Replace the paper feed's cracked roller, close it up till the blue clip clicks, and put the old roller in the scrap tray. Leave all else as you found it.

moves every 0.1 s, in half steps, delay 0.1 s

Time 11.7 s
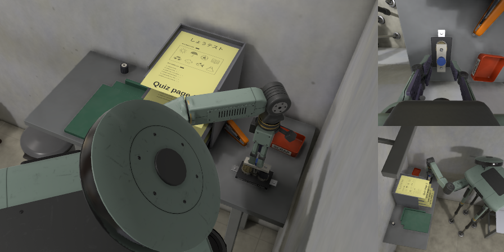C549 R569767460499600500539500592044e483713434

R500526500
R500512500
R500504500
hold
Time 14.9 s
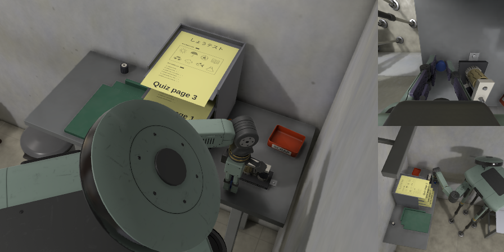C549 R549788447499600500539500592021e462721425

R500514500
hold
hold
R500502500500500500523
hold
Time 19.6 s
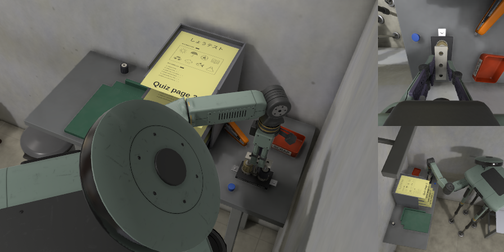C549 R569767459500600500539500592025e483713434

R487508420
R486530411
R489560431
R494584462
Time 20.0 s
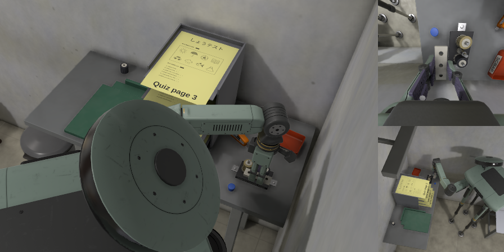C549 R567771442500600501540499592025e478711431

R499584485
R500568496
R500548500
R500532500
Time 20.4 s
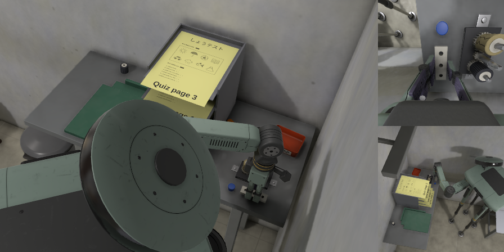C549 R566787439499600500539500592025e477718433

R500516500
hold
hold
R500502500500500500519
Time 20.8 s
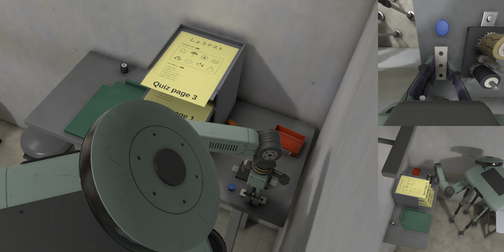C549 R566790439499600500539500592025e477720433

hold
R500502500
hold
hold
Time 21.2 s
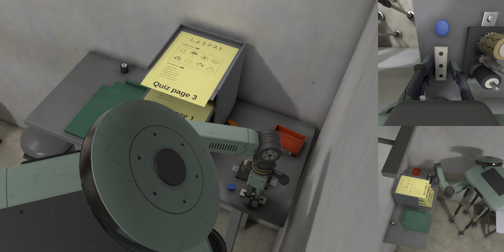C549 R566791439499600500539500592044e477720433

hold
R500492500
R500482500
R500460500
R500436500
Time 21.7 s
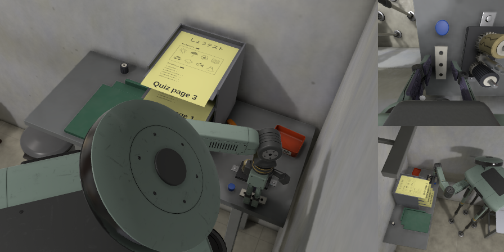C549 R566789439499600500539500592044e477719433

R497420510
R497416525
R494432552500500500508
R490462581
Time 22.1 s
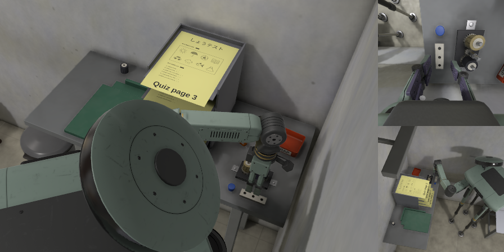C549 R566773441500600500539500592044e476713431

R488492592
R488512588
R492530563
R496548529
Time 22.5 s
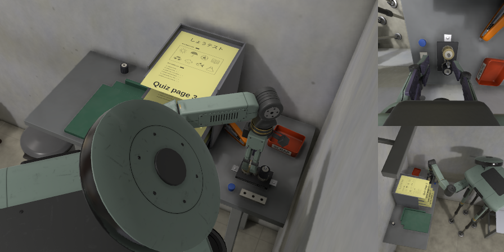C549 R563769459500600499539501592052e478714432

R501552508
R500542500
R500524500
hold
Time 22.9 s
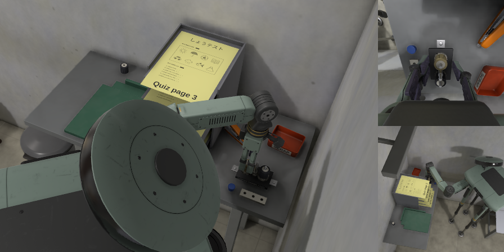C549 R563778463499600500539500592052e478719433

hold
R500500500500500500460
R500500500500500500460
R500500500500500500460
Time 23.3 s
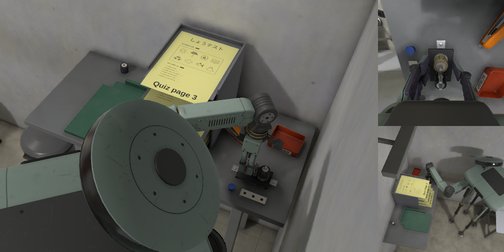C549 R563780463500600500539500592052e478719433

R500500500500500500460
R500500500500500500461
hold
hold
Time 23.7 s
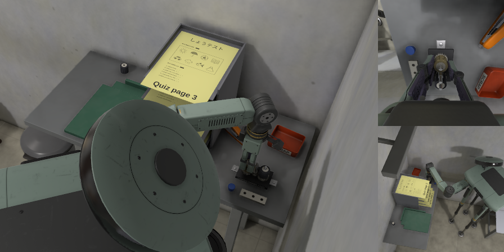C549 R563780463500600500539500592030e478719433

hold
hold
hold
hold
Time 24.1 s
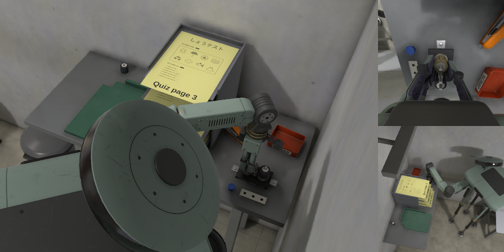C549 R563780463500600500539500592030e478719433

hold
R500488500
R500474500
R500458500
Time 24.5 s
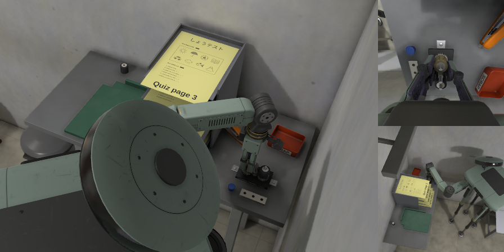C549 R563779463500600500539500592029e478719433

R500448500
R500444500
R500446500
R500456500
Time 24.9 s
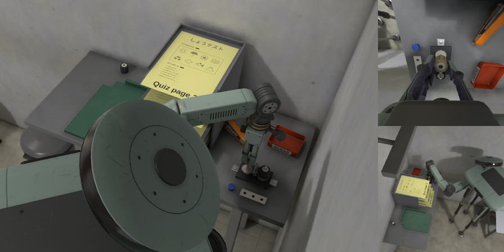C549 R563768463500600500539500592029e478714432

R500468500
R500484500
R500494500
hold
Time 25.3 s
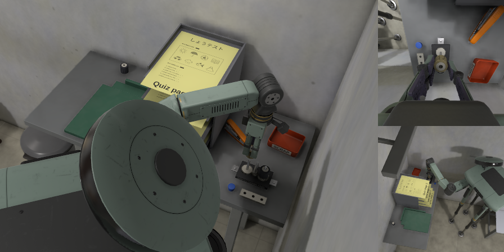C549 R563761463500600500539500592029e479711431

hold
B500500496
B500498484
B500497471
B500496468
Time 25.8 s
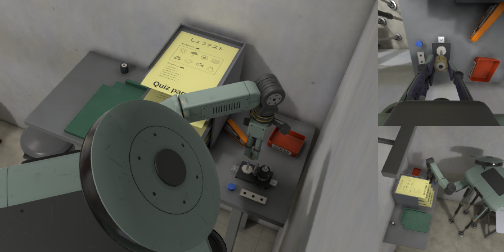C549 R565761461500600500541500591029e481711431

B500498479
hold
hold
hold
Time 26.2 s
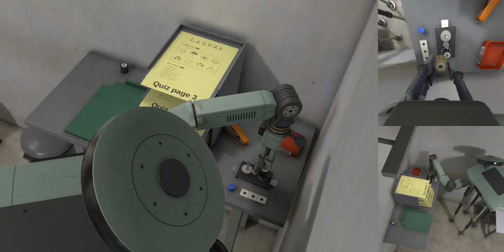C549 R573761453499600500547500588029e487711428

hold
hold
R505500507500504500500
R510502515500508500500
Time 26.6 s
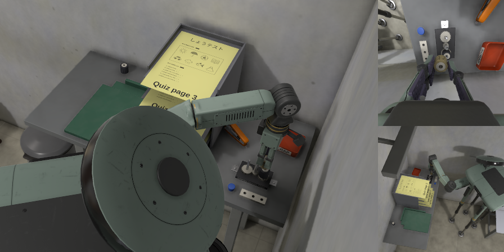C549 R573761454500600500547500588029e487711429

R519504529500516500500
R526504541500522500500
R535504553500528500500
R540506560502532499500
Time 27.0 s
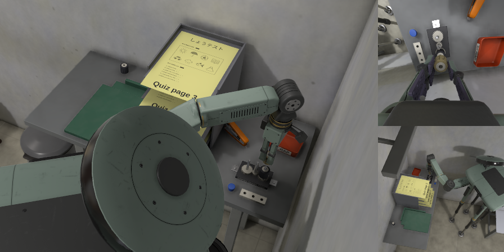C549 R577762459499600500556501583029e492713431

R540506562502532499500
R542504561502534499500
R542506561502534499500
R540506562502532499500
